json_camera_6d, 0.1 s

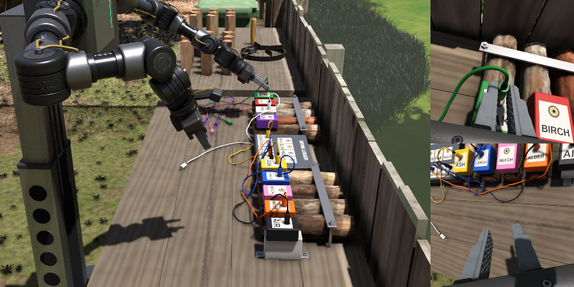R -27 -10 1357, 36 61 71, 27 66 -70, 27. L 210 -243 2240, 81 54 22, -4 42 -91, 13. Base. Camera 1701, 0 -91 -42
{"right": {"position": [-0.027, -0.010, 1.357], "rotation": [0.892, -0.446, -0.073, 0.270, 0.657, -0.704], "gripper": 0.027}, "left": {"position": [0.210, -0.243, 2.240], "rotation": [0.583, -0.730, -0.356, -0.035, 0.415, -0.909], "gripper": 0.013}, "base": [0.000, 0.000, 0.000]}

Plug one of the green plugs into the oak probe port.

{"right": {"position": [-0.027, -0.010, 1.357], "rotation": [0.892, -0.446, -0.073, 0.270, 0.657, -0.704], "gripper": 0.027}, "left": {"position": [0.209, -0.238, 2.242], "rotation": [0.583, -0.730, -0.356, -0.035, 0.415, -0.909], "gripper": 0.000}, "base": [0.000, 0.000, 0.000]}
